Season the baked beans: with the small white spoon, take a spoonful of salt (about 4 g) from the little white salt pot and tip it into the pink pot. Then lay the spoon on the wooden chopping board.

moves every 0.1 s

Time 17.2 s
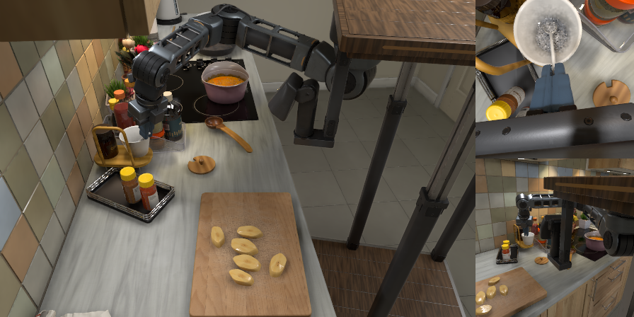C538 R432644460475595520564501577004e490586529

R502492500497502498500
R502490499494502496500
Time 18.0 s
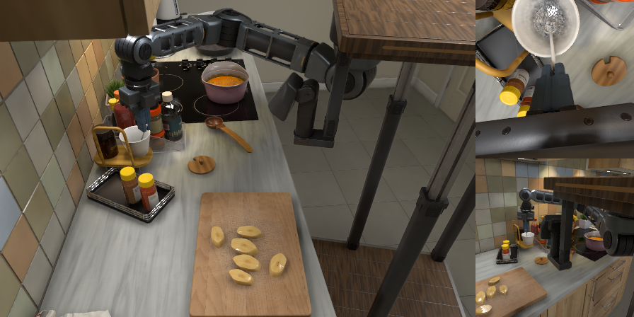C538 R432639460497600498569504572004e490590532

R499506501498501498500
R500506501503501504500
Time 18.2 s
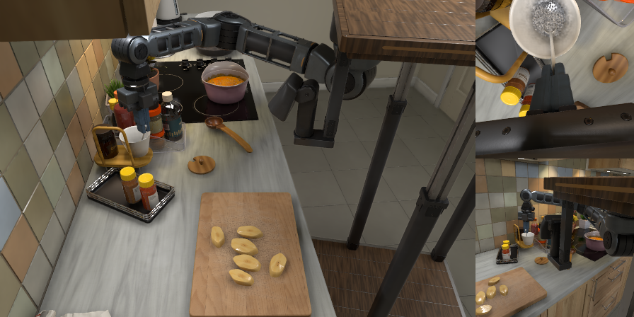C538 R431640460499600496570504572004e490592532

R501506500507500509500
R501506501509500511500
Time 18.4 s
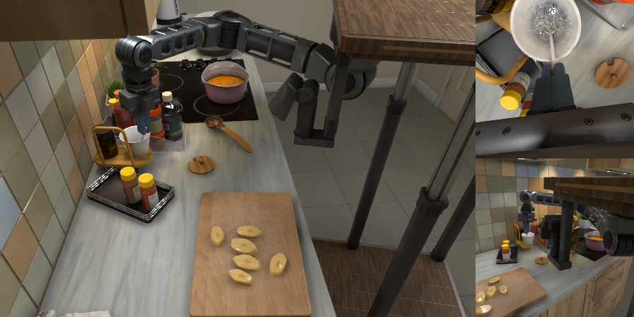C538 R431641460492600501570505572004e490591532

R500507501509500511500
R499506501509500511500
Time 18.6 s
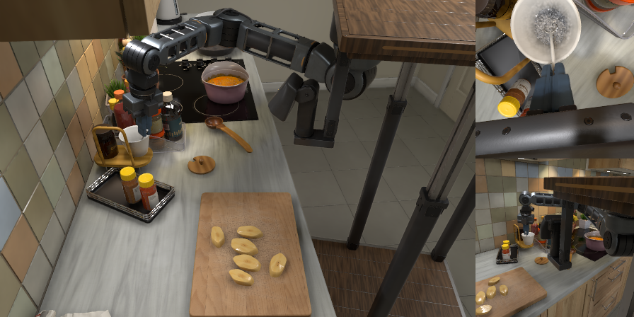C538 R431643461484598508569506572004e490589532

R501503500510500512500
R503499498510500512500
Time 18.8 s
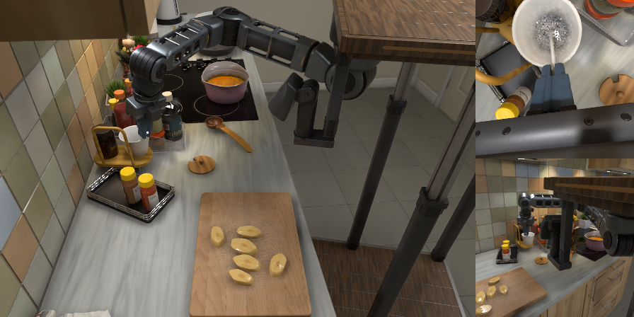C538 R431644461475596515569506572004e490588531

R504497497510500512500e499484491
R505497497510500512500
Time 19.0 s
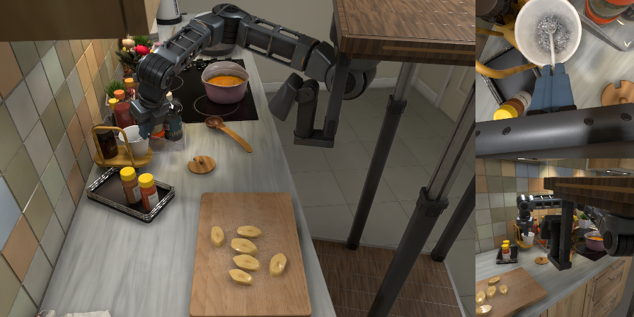C538 R431644460467592522568507573004e490584529

R505498497510500512500
R504498497510500511500
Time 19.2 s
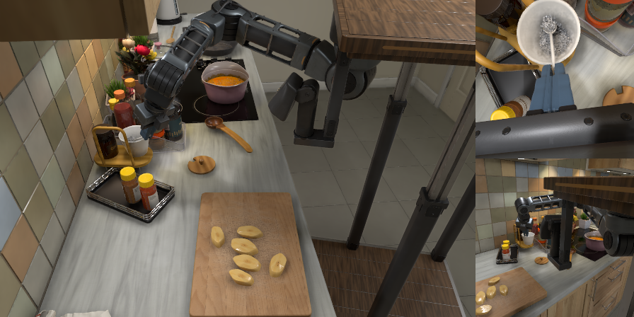C538 R432644460459586529568508573004e490582527

R504499497510500511500
R504499498510500512500
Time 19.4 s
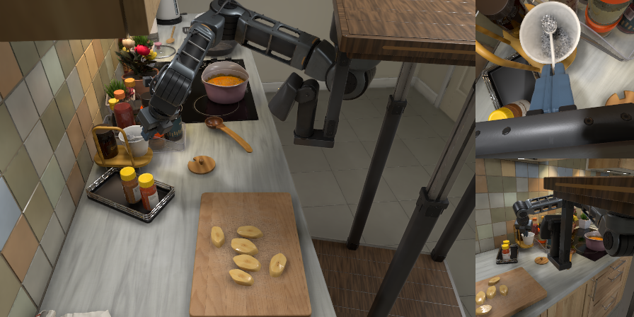C538 R433644459452580535567508574004e489580524

R503500499510500512500
R502500499510500512500
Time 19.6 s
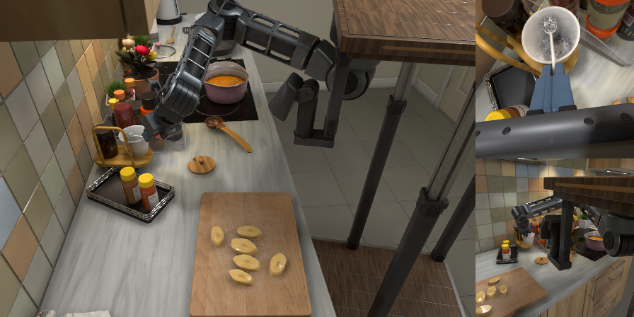C538 R433644459445573541566508575004e487579520

R502501499510500511500
R502500499510500511500
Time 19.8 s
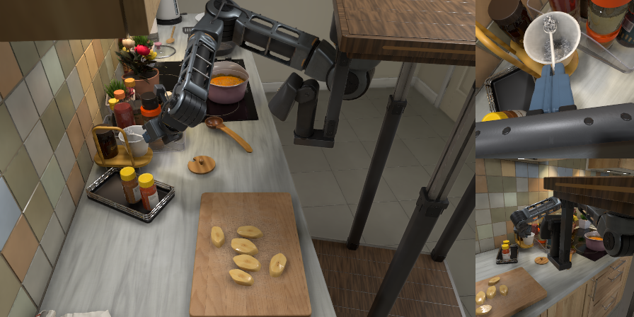C538 R433645458439564546565508575004e486579516

R503499499509500511500
R504497498508500511500e495497481
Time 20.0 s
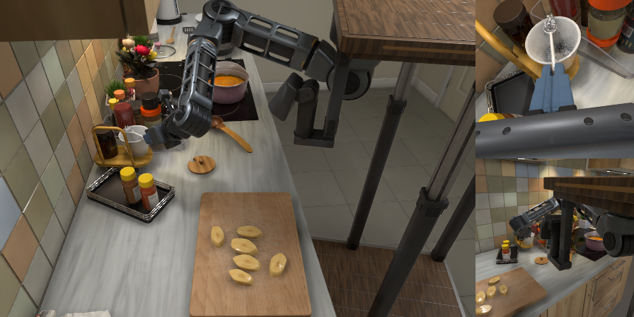C538 R434645458434556550564509576004e485579513

R506495496507500509500
R507494495506500507500
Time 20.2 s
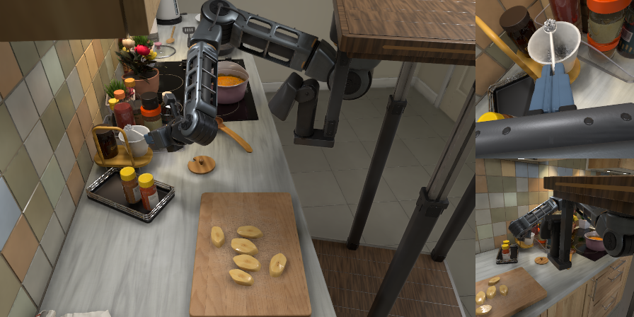C538 R434644457430548553564509577004e484578509

R505496497504500505500
R503497498503500503500
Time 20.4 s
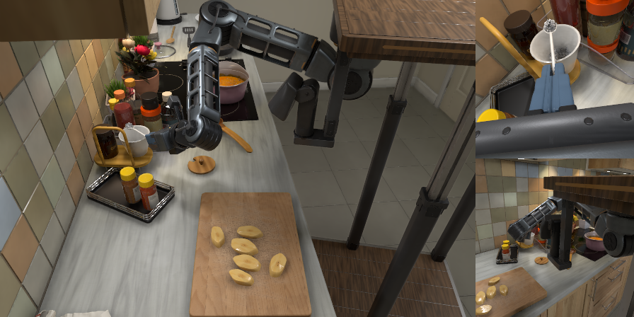C538 R435644456428543554563509577004e483578506

hold
R502498500
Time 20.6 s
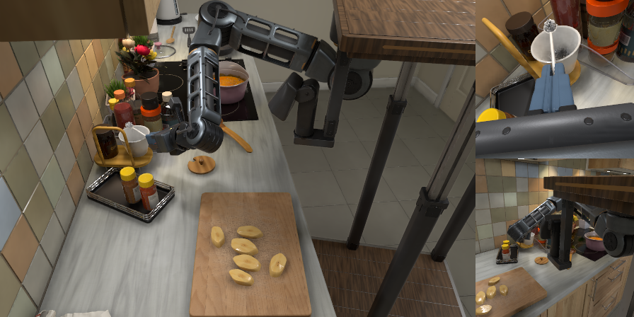C538 R436644456428542555563509577004e483578505

hold
hold
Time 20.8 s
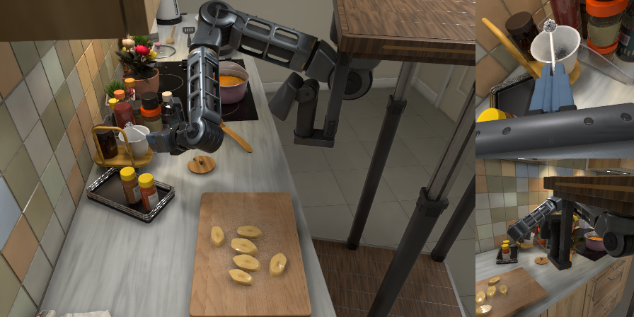C538 R436644456428542555563509577004e483578505

hold
hold
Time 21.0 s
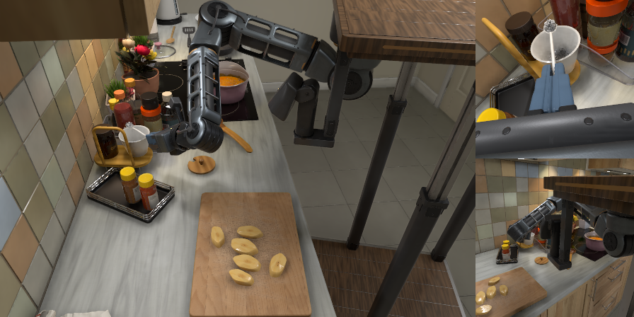C538 R436644456428542555563509577004e483578505

R501494501
R501488501e500490500
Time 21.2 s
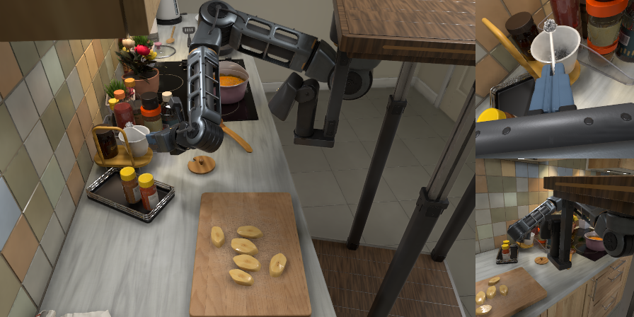C538 R436643456428542555563509577004e483578505

R501481500e500482499
R501475500e500478499
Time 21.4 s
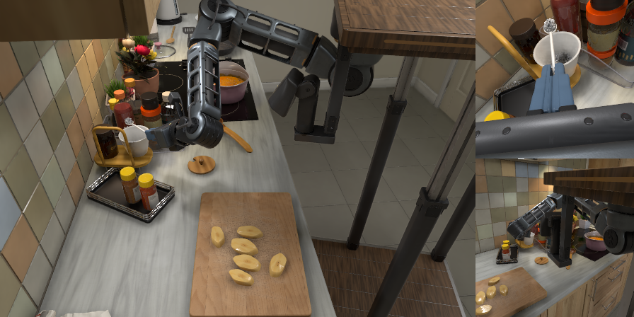C538 R436639456428542555563509577004e483574505

R501473500e501477501
R501475500e500478500
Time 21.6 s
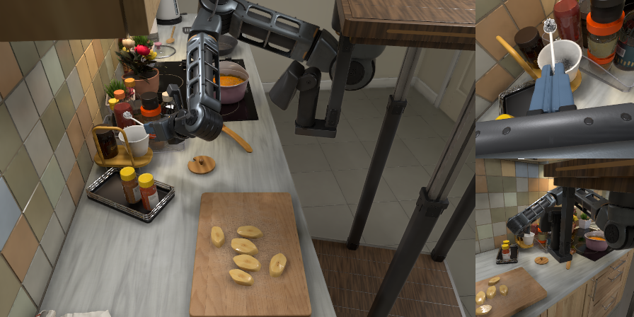C538 R436633456428542555563509577004e484568505

R501477500e500479500
R501477501e500480500
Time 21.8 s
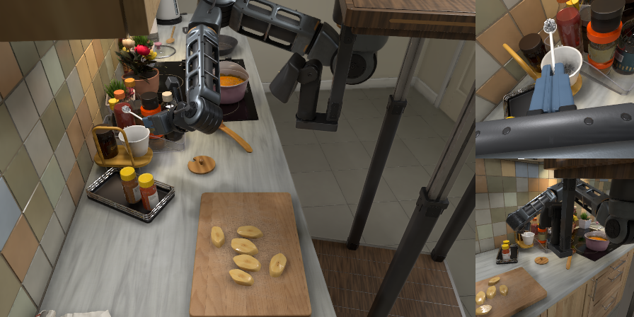C538 R436629456428542555563509577004e484564505

R501478501e500481500
R501479500e500481500
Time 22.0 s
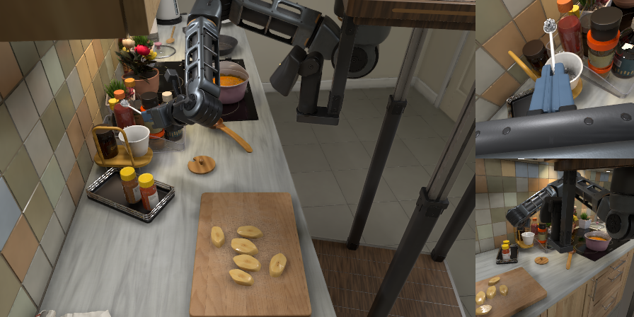C538 R436624456428542555563509577004e484559506

R501480500e500482499
R502481500e500483500
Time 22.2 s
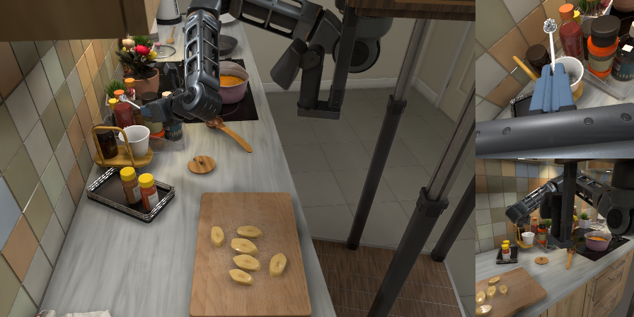C538 R436620456428542555563509577004e484555505

R502482501e499484500
R501480501e499482500
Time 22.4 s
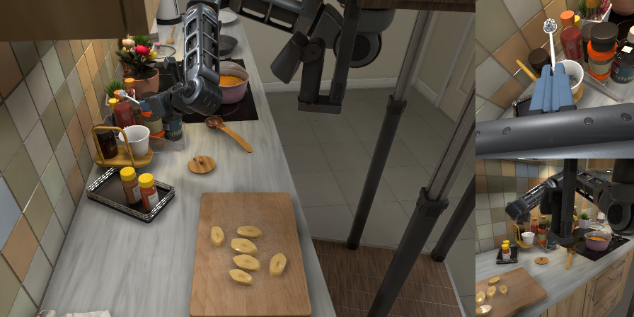C538 R436617456428542555563509577004e484552506

R501480500e499481499
R501486500e499486498
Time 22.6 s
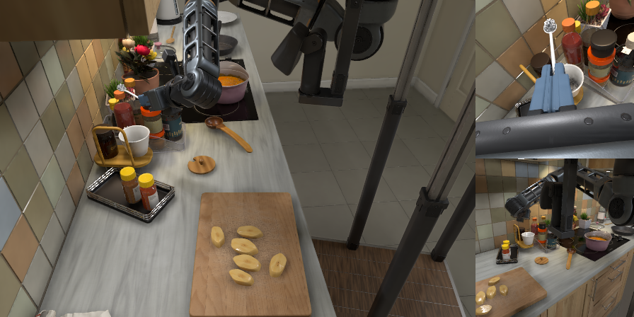C538 R436612456428542555563509577004e483547505

Re499494499
hold
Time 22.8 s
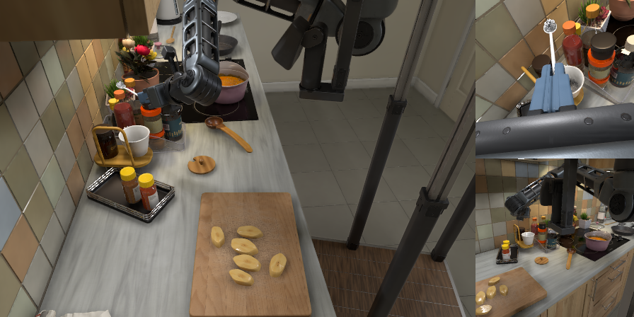C538 R436611456428542555563509577004e483546505

hold
R502497500
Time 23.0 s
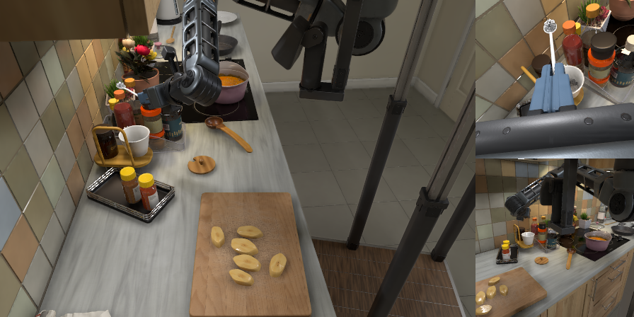C538 R436611456428542555563509577004e483546505

hold
hold
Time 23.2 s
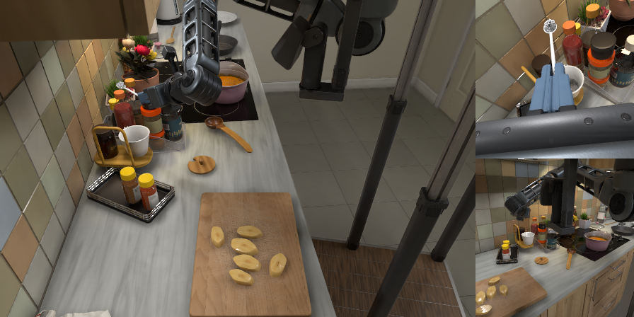C538 R436611456428542555563509577004e483546505

R503499504500501500500
R506500508500503500500
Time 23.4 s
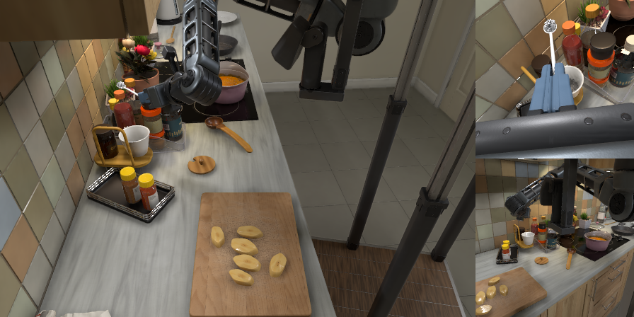C538 R436611457428542555564509577004e483546506

R510501514499504500500
R514502519499505500500e504493507
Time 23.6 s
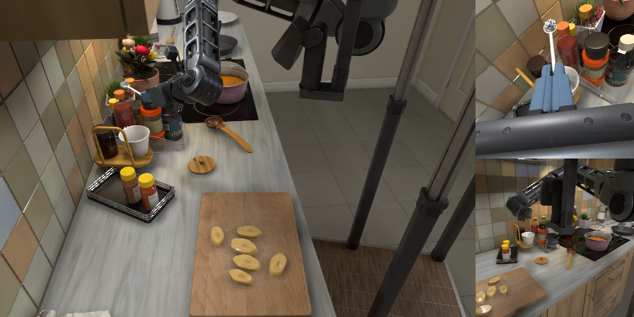C538 R438612459430542557566509575004e483546507

R518504526499507500500e506486507
R522505531499509499500e506492512
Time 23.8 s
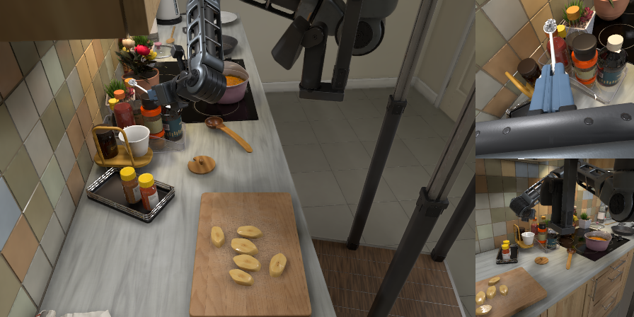C538 R441613465432543560569510571004e485543509

R525507537499511498500e506499519
R528508541499512499500e508492517
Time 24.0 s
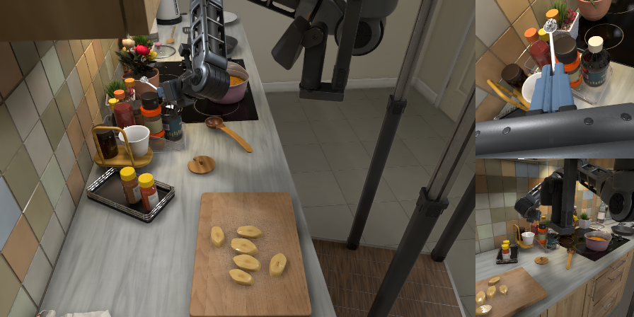C538 R447615473438544565575509566004e486543513

R528508542499512499500e509491518
R527509543499512499500e509499524
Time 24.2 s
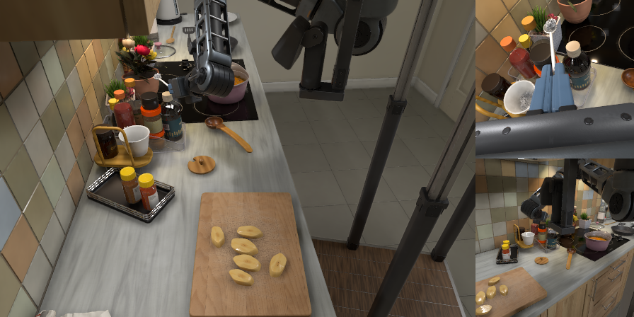C538 R453617482444545570580509559004e488540517

R526510544499512499500e510505528
R525511544499512499500e511506529
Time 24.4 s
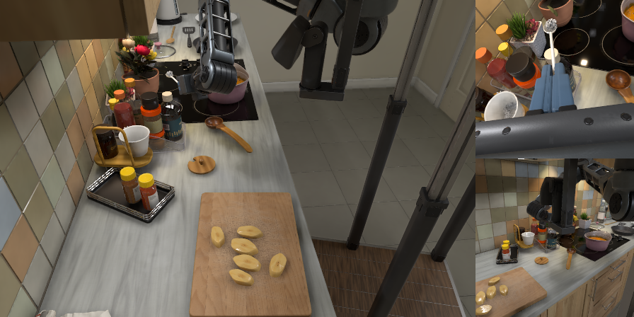C538 R458620492451546574585509551004e490541523

R523511544499512499500e513506530
R522511544500511500500e514506530
